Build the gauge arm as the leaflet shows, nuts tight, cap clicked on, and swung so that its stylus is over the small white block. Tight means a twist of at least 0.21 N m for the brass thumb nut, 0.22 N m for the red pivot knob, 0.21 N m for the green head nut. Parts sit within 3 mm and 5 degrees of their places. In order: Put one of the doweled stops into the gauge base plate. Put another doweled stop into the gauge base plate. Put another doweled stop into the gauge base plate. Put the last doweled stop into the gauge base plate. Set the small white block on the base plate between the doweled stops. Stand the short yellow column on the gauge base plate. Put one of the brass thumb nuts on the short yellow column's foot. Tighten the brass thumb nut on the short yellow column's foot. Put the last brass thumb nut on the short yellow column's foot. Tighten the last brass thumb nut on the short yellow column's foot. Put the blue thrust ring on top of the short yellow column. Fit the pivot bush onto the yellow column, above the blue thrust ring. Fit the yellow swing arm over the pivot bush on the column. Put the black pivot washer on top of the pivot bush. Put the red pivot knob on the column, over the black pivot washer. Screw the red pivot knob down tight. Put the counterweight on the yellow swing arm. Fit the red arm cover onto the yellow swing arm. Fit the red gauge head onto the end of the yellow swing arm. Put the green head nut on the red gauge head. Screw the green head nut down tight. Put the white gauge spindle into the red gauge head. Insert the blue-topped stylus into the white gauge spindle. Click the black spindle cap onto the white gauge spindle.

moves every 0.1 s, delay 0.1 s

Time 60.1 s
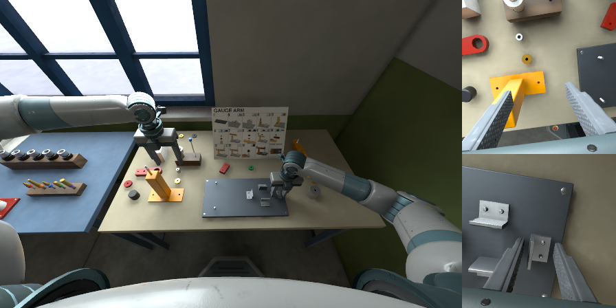C550 R561681336500600500600500502046e633613290 L439632348500600500600500502082e365549308 E500550

R500483499 L495502506500488500500
R501466500 L489505512500477500500
R508454502 L484507519500467500500
R525451507 L480509525500458500500
R545457513 L478511528500453500500e500505501
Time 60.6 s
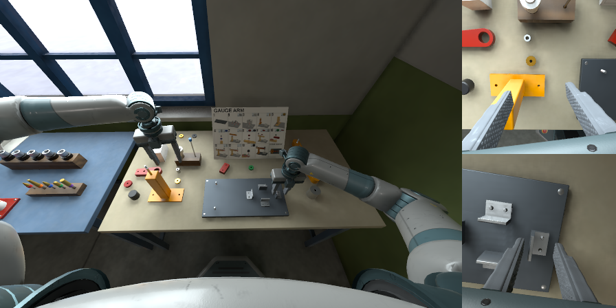C550 R563671336500600500600500502046e636608291 L435633352500600500596500528082e364551308 E500550

R561465518 L477511529500450500500
R570471522 L477511530500449501500
R573475523 L476511530500448501500
R572477523 L476511530501448501500
R568478522 L475511530501448501500
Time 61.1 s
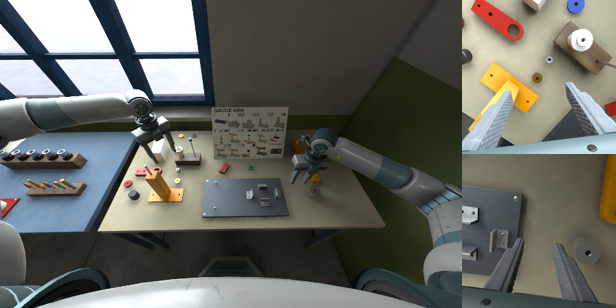C550 R584659343500600500600500502046e647596286 L427638363500600499562501579082e364553308 E500550

R560481518 L475511530501448500500e505506505
R546485513 L475511530501449500500e507505507
R531490509 L475512530501449500500e509507509
R516494505 L476512531501449501500e512508512
R507497502 L476511531500448501500e513508512
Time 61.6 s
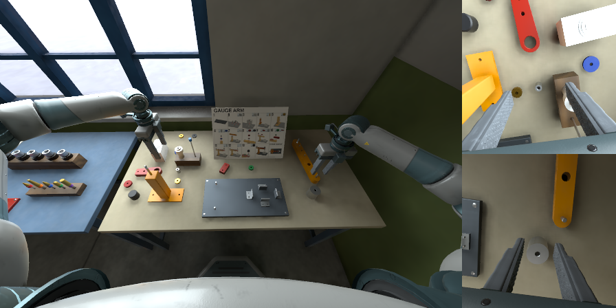C550 R606652351500600500600500502046e654587280 L417643376500600500495501600082e366555310 E500550

L475511530500448500500e513508512
L475511530501448500500
L475511530501449500500
L476511530501449501500
L476511530501449501500
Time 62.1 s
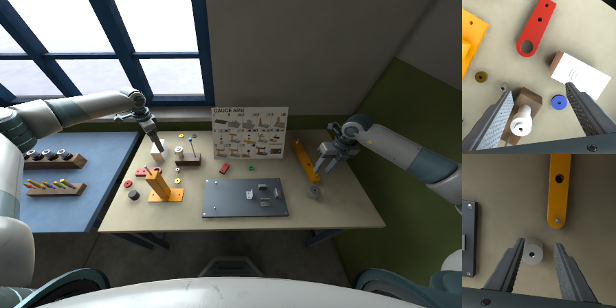C550 R608652351500600500600500502046e655586280 L406648389500600499425501566082e372560315 E500550

L476511529501449501500e522510518
L477511528501452501500e523509517
L480509525501457500500
L485507519501467500500
L489504512501477500500
